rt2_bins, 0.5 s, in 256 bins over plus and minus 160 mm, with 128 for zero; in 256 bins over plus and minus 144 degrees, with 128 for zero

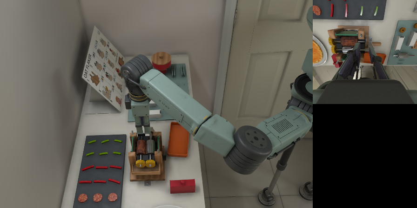R 752 -81 910, 1 -1 -100, -16 -99 1, 24. Camera 781 599 1728, -8 -68 -73, -98 17 -5

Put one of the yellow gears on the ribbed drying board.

0 148 202 125 128 128 128 205
